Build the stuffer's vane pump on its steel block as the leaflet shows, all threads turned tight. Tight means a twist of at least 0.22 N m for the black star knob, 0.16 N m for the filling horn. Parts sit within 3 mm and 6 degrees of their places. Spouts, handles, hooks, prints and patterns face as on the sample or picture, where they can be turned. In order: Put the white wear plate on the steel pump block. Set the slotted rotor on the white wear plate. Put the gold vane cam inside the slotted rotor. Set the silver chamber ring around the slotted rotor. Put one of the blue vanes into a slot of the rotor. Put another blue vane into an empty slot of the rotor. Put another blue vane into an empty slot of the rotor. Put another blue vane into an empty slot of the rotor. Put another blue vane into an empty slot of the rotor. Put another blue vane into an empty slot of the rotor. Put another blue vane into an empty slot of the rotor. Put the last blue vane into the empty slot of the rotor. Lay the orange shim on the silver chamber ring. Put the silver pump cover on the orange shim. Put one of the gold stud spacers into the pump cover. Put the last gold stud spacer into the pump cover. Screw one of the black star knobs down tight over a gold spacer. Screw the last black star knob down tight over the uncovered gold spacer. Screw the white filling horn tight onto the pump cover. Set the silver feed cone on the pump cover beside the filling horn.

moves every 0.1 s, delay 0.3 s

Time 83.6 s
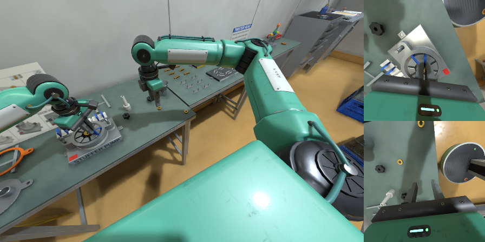C550 R472594354499600499560500420038e564546363 L406607324500600502487502401005e356559244

L501505499
L501505499
L501503500
L500501500
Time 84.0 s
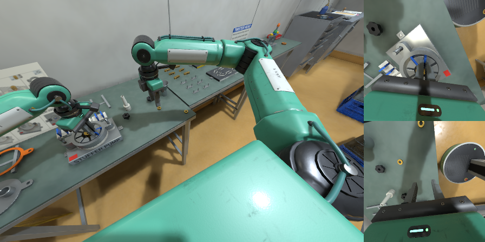C550 R472594354499600499560500420038e564546363 L406609324500600502487502401005e356560244

hold
hold
L501499499500500500510
L501499499500500500509
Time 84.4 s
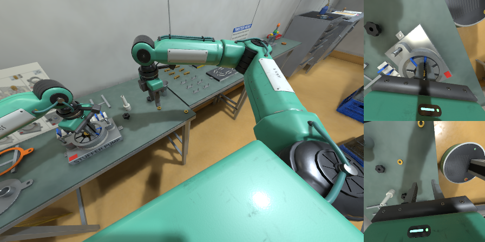C550 R472594354499600499560500420038e564546363 L406611324500600502487502401005e356561244

hold
hold
hold
hold
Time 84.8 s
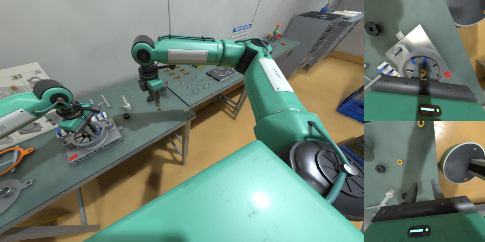C550 R472594354499600499560500420038e564546363 L406611324500600502487502401014e356561244

L500492499
L499485501501501500500e500491501
L494482510500506500500
L488484520500511500504
L484492528499515500500
L482501531499517501500
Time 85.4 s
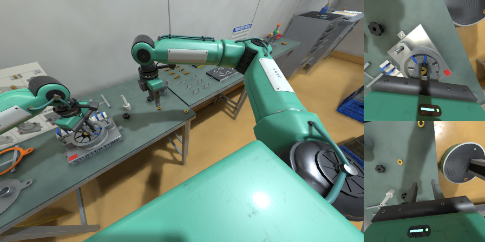C550 R472593354499600499560500420038e564546363 L405607325500600503486503401014e356559244

L483506531500518501500
L483505531500518501500
L482505530500518501500
L482505531500518500500
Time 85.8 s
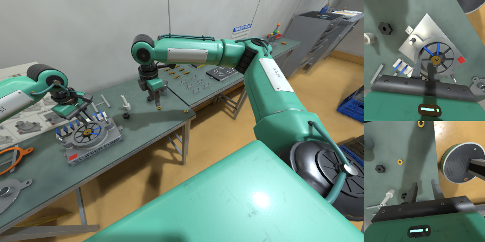C550 R472593354499600499560500420038e564546363 L398605336500600501465501406018e358557250

L482506531500518500500
L483507530500518501500
L485512525500517501500
L488516520500516500500
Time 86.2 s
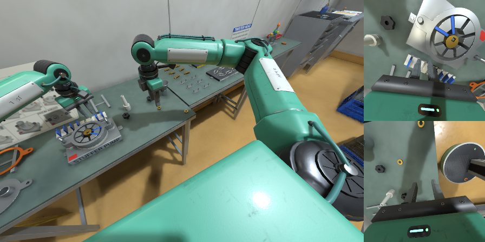C550 R472593354499600499560500420038e564546363 L391607349501600501442501419018e363558258

L493518511500512500500
L498516504500508501500
L500509499501504501500
hold
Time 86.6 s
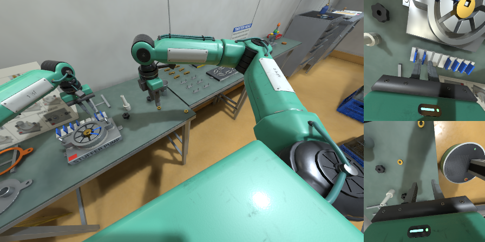C550 R472593354499600499560500420038e564546363 L385613359501600500424500435018e369559266

hold
hold
hold
hold
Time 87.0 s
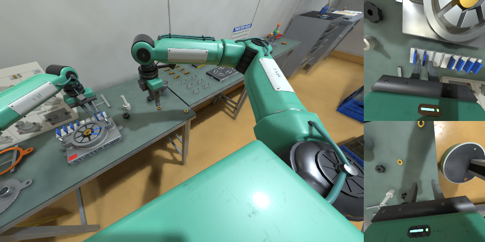C550 R472593354499600499560500420038e564546363 L385616360500600500421500439018e370561267

L500499499
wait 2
L501501499
L501504499
L500507499
L500508500
L500507500
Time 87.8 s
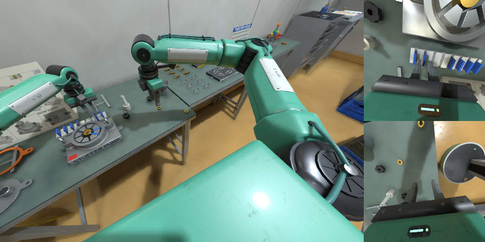C550 R472593354499600499560500420038e564546363 L384617360500600500421500438018e370561267

L500505499
hold
hold
L501499499500500500482
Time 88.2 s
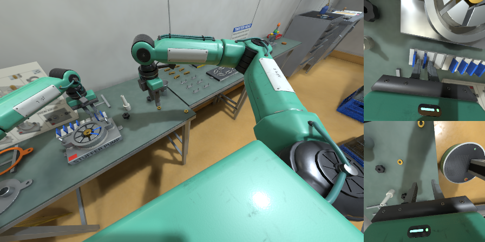C550 R472593354499600499560500420038e564546363 L384620360500600500421500438018e370563267

hold
hold
hold
L500499499
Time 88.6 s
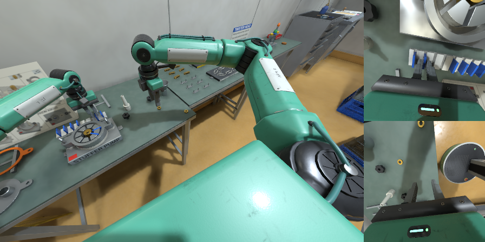C550 R472593354499600499560500420038e564546363 L384621360500600500421500438005e370563267

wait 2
L500492499
L501483499
L502469497
L504459492
L508458481
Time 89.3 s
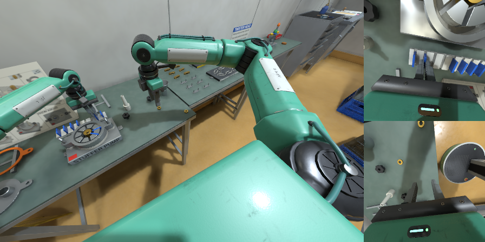C550 R472593354499600499560500420038e564546363 L384619360500600500421500438005e370563267

L512465469
L516477460
L519486455
L520491453
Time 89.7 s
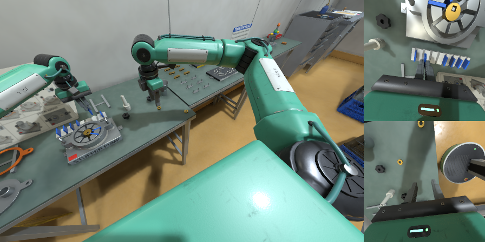C550 R472593354499600499560500420038e564546363 L387604355500600501421500439005e368556265

L520492453e484495472
L520493453e486497474
L520494455e488500476
L516502464e491503481
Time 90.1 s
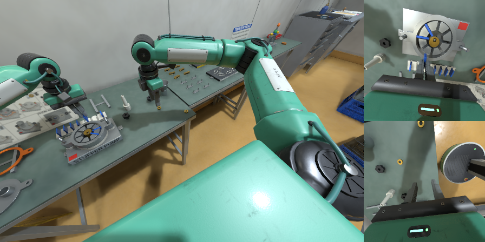C550 R472593354499600499560500420038e564546363 L394598337499600501421500439005e360554253

L511510475
L506515487
L503515495
L501509498
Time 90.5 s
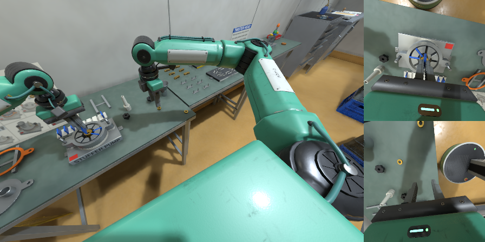C550 R472594354499600499560500420038e564546364 L401598321499600501421500439005e355554242

hold
L501499499
hold
hold
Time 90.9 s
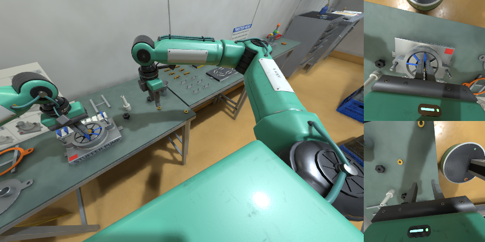C550 R472594354499600499560500420038e564546363 L402603319500600500421500439005e354556240

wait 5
L500500499
hold
L500501499
L501502499
L501504499
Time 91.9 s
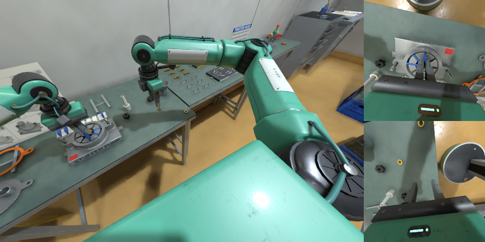C550 R472594354499600499560500420038e564546363 L402603319500600500421500439005e354556240

L501505499
L501505499
L501505499
L500505499
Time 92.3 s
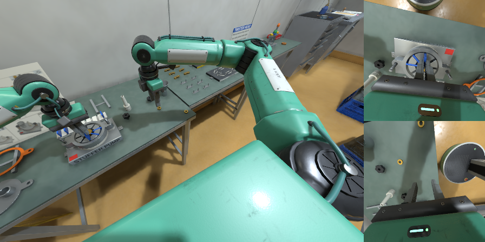C550 R472594354499600499560500420038e564546363 L402605319500600500421500438005e354557240

L500505499
L500505499
L501505499
L501505500
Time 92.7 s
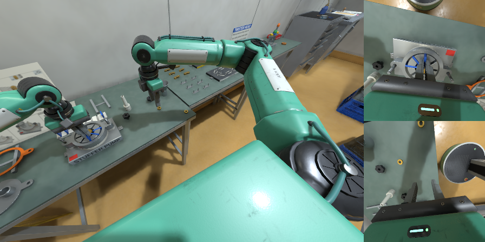C550 R472594354499600499560500420038e564546363 L402607319500600500421500439005e354558240

L501505500
L501504499
hold
hold
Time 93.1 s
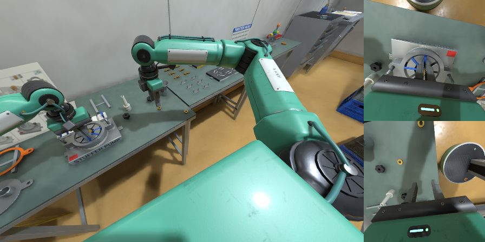C550 R472594354499600499560500420038e564546363 L402610319500600500421500438005e354559240

hold
L500499499500500500510
L500499499500500500509
hold
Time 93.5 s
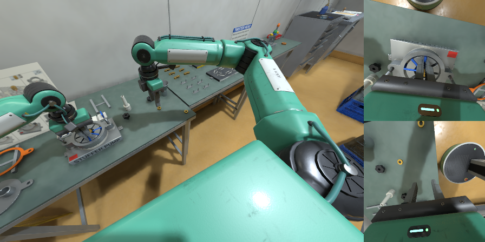C550 R472594354499600499560500420038e564546363 L402611319500600500421500439005e354560240

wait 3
L500493500
L498486502
L489482509
L478484518500500500504
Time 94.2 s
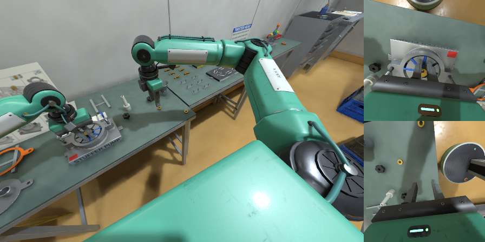C550 R472594354499600499560500420038e564546363 L402611319500600500421500438014e354560240

L468493526
L463503529
L461508531
L461508531
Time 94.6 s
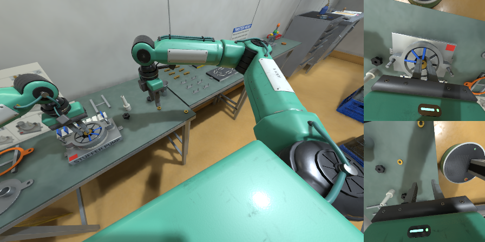C550 R472594354499600499560500420038e564546364 L397605323500600500421500439015e354557241

L461507531
L463508529
L469513524
L478518517
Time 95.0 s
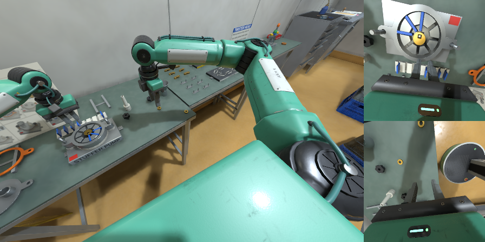C550 R472594354499600499560500420038e564546363 L382607336501600499421500439018e356558246

L488518509
L496516503
L500509500
hold
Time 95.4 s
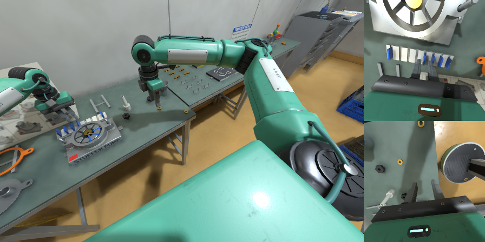C550 R472594354499600499560500420038e564546363 L368612346501600500421500438018e360560252

hold
hold
hold
hold
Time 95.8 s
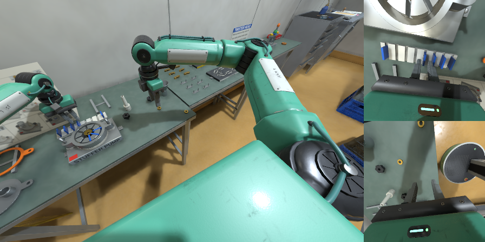C550 R472594354499600499560500420038e564546363 L367617347500600500421500438018e360562253

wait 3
L500501499
L500504499
L501507499
L501508499
L501507499
L500505499
hold
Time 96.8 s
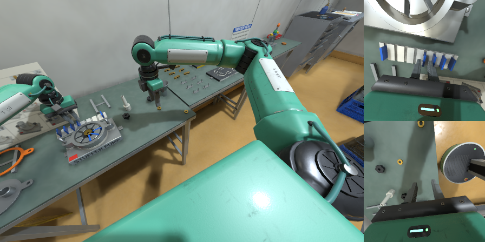C550 R472594354499600499560500420038e564546363 L367618347500600500421500438018e360563253

L501500499
L501499500500500500482
hold
hold
